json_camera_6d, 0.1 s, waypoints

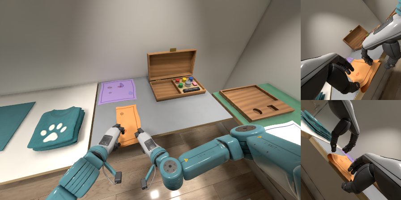R -47 195 540, -28 30 91, -42 -89 16, 36, tips 15 21 124, 21 72 125, 4 73 126. L -135 171 509, 6 36 93, -15 93 -35, 36, tips 15 -21 124, 21 -72 125, 4 -72 125. Base. Head -14 43. Camera 522, 0 -73 -69
{"right": {"position": [-0.047, 0.195, 0.540], "rotation": [-0.861, 0.342, -0.375, -0.423, -0.892, 0.158], "gripper": 0.036, "thumb": [0.015, 0.021, 0.124], "index": [0.021, 0.072, 0.125], "middle": [0.004, 0.073, 0.126]}, "left": {"position": [-0.135, 0.171, 0.509], "rotation": [0.987, 0.116, -0.112, -0.148, 0.926, -0.347], "gripper": 0.036, "thumb": [0.015, -0.021, 0.124], "index": [0.021, -0.072, 0.125], "middle": [0.004, -0.072, 0.125]}, "base": [0.000, 0.000, 0.000], "head": [-0.249, 0.759]}

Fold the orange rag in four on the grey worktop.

{"right": {"position": [-0.046, 0.200, 0.550], "rotation": [-0.822, 0.389, -0.415, -0.372, -0.920, -0.125], "gripper": 0.037, "thumb": [0.015, 0.020, 0.124], "index": [0.021, 0.072, 0.125], "middle": [0.004, 0.073, 0.126]}, "left": {"position": [-0.136, 0.205, 0.522], "rotation": [0.994, 0.074, -0.081, -0.076, 0.997, -0.024], "gripper": 0.036, "thumb": [0.015, -0.021, 0.124], "index": [0.021, -0.072, 0.125], "middle": [0.004, -0.072, 0.125]}, "base": [0.000, 0.000, 0.000], "head": [-0.256, 0.763]}
